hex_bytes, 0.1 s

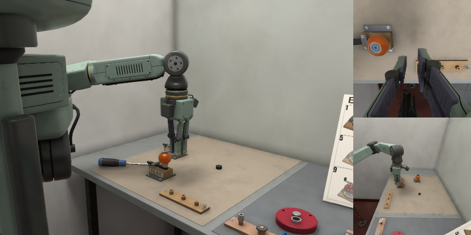R 0 291 865, 0 100 0, 72 0 -69, 18. Camera 409, 0 22 97, 100 0 0

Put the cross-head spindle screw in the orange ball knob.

7B19478508048038F0D9C
